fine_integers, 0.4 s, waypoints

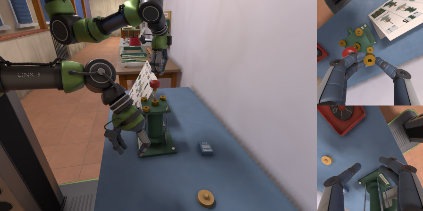R 372 -203 897, 0 0 -100, -86 52 0, 40, tips 0 -30 146, 12 28 146, -12 28 147. L 515 53 1060, 0 1 -100, 61 80 1, 18, tips 0 19 145, 12 -17 145, -12 -16 145. Base. Camera 378 -580 1259, 18 86 -49, 98 -20 1
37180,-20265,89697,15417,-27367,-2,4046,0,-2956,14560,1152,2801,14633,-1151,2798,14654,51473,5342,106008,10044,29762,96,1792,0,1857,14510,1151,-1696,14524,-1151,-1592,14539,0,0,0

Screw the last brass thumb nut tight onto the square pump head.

37138,-20444,89611,15404,-27366,34,4078,0,-3000,14577,1152,2811,14657,-1151,2809,14679,52700,-3499,101371,9710,29889,90,280,0,-644,13407,1151,408,13622,-1152,464,13586,13,-9,-5
